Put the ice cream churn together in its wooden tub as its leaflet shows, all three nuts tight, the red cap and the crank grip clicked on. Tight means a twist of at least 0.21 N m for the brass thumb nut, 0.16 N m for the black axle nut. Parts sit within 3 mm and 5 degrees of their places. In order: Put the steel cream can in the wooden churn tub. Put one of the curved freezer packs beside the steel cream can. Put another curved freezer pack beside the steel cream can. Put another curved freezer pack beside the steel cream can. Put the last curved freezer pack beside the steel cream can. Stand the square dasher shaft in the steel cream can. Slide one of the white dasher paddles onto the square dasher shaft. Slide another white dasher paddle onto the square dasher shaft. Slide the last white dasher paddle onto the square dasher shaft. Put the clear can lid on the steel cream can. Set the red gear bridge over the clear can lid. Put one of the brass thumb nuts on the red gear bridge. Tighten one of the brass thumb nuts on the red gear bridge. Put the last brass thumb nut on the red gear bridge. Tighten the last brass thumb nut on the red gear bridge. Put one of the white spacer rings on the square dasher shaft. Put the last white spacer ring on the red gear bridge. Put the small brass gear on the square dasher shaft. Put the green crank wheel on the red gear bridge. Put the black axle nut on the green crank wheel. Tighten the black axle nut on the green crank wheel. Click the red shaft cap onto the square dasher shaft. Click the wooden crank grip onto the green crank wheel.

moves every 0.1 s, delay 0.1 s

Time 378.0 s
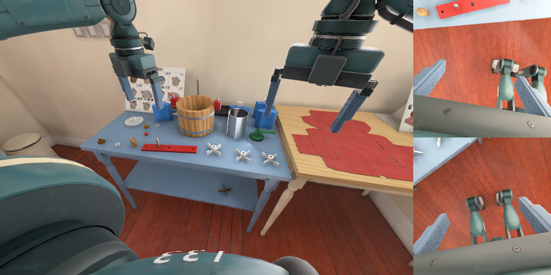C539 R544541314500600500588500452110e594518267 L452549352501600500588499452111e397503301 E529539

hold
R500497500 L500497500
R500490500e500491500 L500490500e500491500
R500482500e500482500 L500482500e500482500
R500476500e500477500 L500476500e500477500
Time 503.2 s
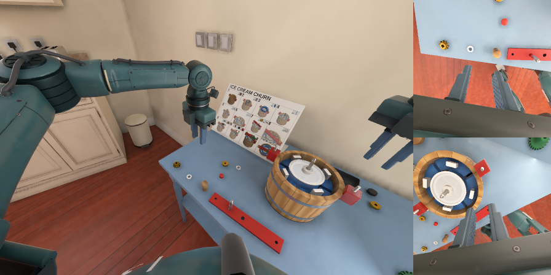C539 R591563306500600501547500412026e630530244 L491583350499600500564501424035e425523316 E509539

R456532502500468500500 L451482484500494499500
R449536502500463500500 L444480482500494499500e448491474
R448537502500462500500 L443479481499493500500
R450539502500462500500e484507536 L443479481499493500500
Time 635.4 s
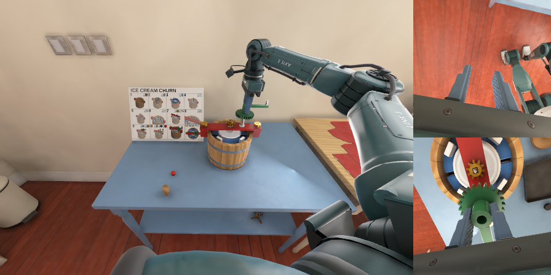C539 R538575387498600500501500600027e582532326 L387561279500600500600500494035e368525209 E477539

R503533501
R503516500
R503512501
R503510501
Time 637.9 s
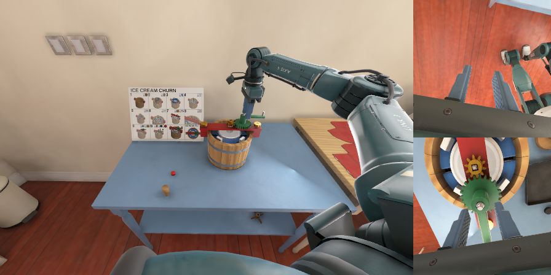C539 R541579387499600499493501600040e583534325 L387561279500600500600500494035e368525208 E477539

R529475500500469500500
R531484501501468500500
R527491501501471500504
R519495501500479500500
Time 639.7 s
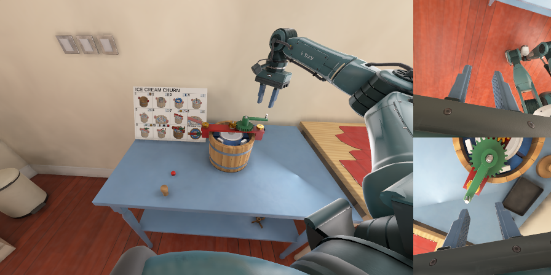C539 R557569387500600499438501578041e589530320 L387561279500600500600500494035e367525209 E477539

B498468534
B498465536
B498463538
B497462539
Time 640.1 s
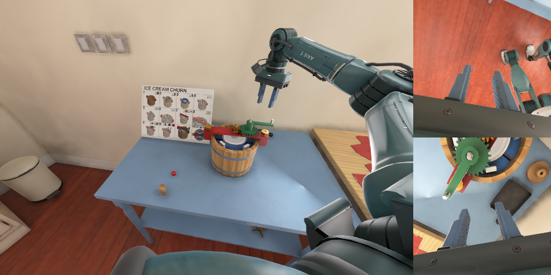C539 R557569387500600499438500578041e589530320 L387561279500600500600500494035e366525210 E477539

B497462540
B498463539
B498464538
B498465537
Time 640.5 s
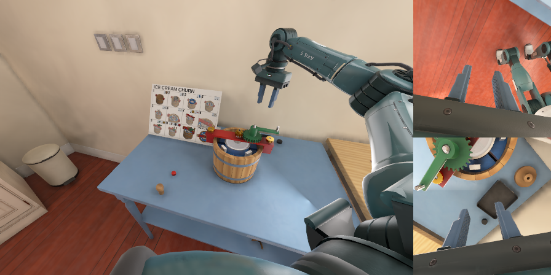C539 R557569387500600499438500578041e589530320 L387561279500600500600500494035e366525210 E477539

B498467535
B498469532
B498473528
R500500500 B498477524
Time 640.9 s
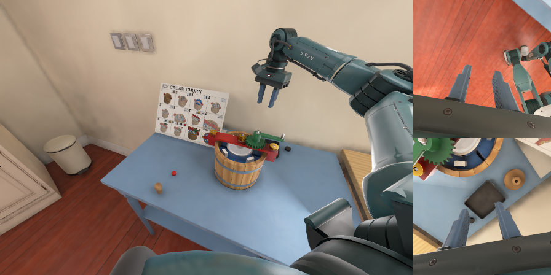C539 R557569387500600499438501578041e589530320 L387561279500600500600500494035e366525209 E477539

B498481520
B499485516
B499490510
B500495505
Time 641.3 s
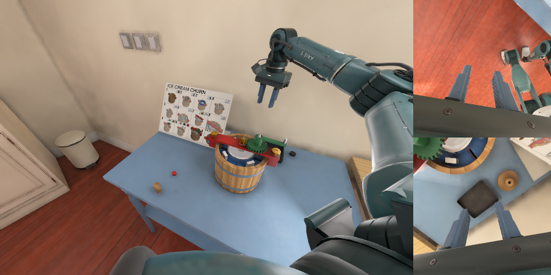C539 R557569387499600499438500578041e589530321 L387561279500600500600500494035e367525209 E477539

hold
hold
hold
hold
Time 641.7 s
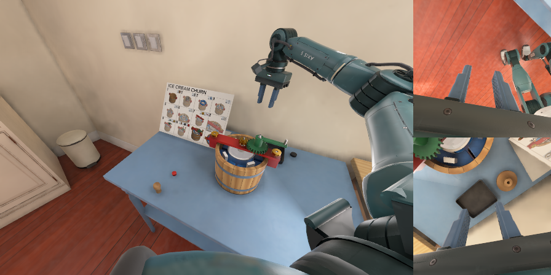C539 R557569387500600499438500578041e589530322 L387561279500600500600500494035e368525208 E477539

hold
R500503500e500503500 L500503500e500503500
R500511500e500511500 L500511500e500511500
R500519500e500519500 L500519500e500519500
R500524500e500523500 L500524500e500523500
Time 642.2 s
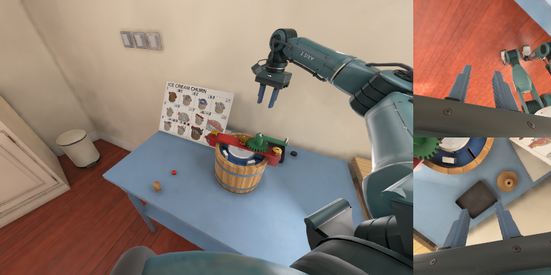C539 R557569387499600499438500578041e589529322 L387561279500600500600500494035e368524209 E477539

R500525500e500524500 L500525500e500524500
R500522500e500523500 L500522500e500523500
R500516500e499518500 L500516500e500519500
R500508500e499509501 L500508500
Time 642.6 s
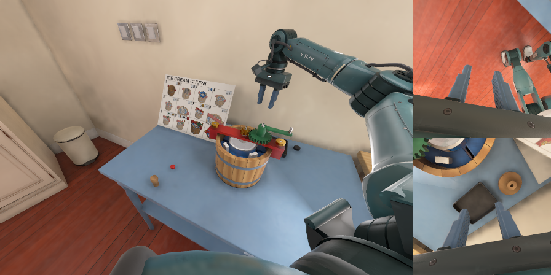C539 R557569387500600499438500578041e589530321 L387561279500600500600500494035e368524208 E477539

hold
hold
L500501500
hold
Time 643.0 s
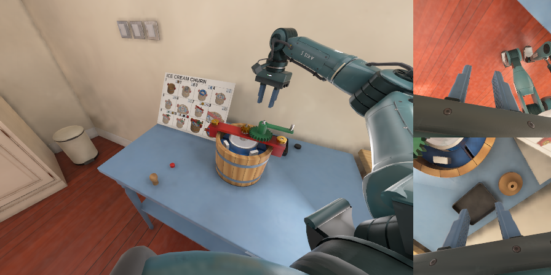C539 R557569387500600499438500578041e589530322 L387561279500600500600500494035e368525209 E477539

R500501500500499500503
R506505500500494500500
R513512500500486500500
R525522500500474500500
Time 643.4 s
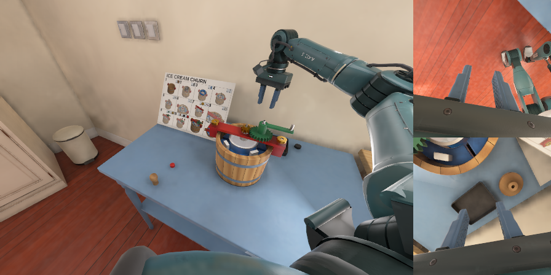C539 R559570387500600499433501574044e590531321 L387561279500600500600500494035e368525208 E477539

R535531500501464500500
R541536500501458500500
R542537500501456500500
R542536501501456500500
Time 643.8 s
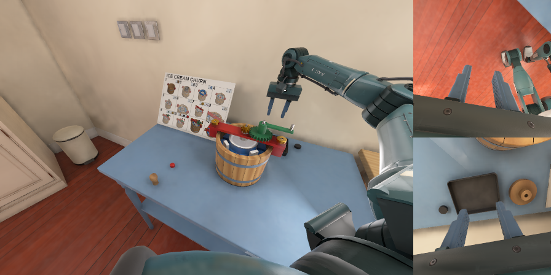C539 R573583387500600499404501530044e596536317 L387561279500600500600500494035e368525208 E477539

R542536501501455500500
R542537500501455500500
R542537500501455500500
R541536500501456500500
